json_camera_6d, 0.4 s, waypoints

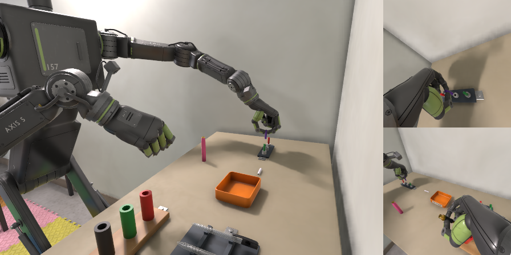R -77 48 513, 23 65 73, 94 6 -35, 0, tips 17 36 106, 19 55 108, 6 45 63, -10 43 56, -22 41 51. L 277 26 804, 3 97 25, -100 1 8, 0, tips 18 -36 106, 19 -54 108, 6 -44 65, -10 -41 58, -21 -41 53. Base. Camera 1087, -4 -96 -27
{"right": {"position": [-0.077, 0.048, 0.513], "rotation": [0.272, -0.760, 0.590, 0.935, 0.064, -0.348], "gripper": 0.000, "thumb": [0.017, 0.036, 0.106], "index": [0.019, 0.055, 0.108], "middle": [0.006, 0.045, 0.063], "ring": [-0.010, 0.043, 0.056], "little": [-0.022, 0.041, 0.051]}, "left": {"position": [0.277, 0.026, 0.804], "rotation": [-0.080, 0.255, -0.964, -0.996, 0.009, 0.085], "gripper": 0.000, "thumb": [0.018, -0.036, 0.106], "index": [0.019, -0.054, 0.108], "middle": [0.006, -0.044, 0.065], "ring": [-0.010, -0.041, 0.058], "little": [-0.021, -0.041, 0.053]}, "base": [0.000, 0.000, 0.000]}

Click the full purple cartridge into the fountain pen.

{"right": {"position": [-0.078, 0.048, 0.513], "rotation": [0.272, -0.760, 0.590, 0.935, 0.064, -0.349], "gripper": 0.000, "thumb": [0.020, 0.052, 0.098], "index": [0.022, 0.039, 0.096], "middle": [0.007, 0.044, 0.063], "ring": [-0.010, 0.043, 0.056], "little": [-0.021, 0.041, 0.051]}, "left": {"position": [0.234, 0.007, 0.760], "rotation": [-0.207, 0.102, -0.973, -0.977, -0.069, 0.201], "gripper": 0.000, "thumb": [0.018, -0.040, 0.105], "index": [0.020, -0.050, 0.105], "middle": [0.006, -0.044, 0.065], "ring": [-0.010, -0.041, 0.058], "little": [-0.021, -0.042, 0.052]}, "base": [0.000, 0.000, 0.000]}
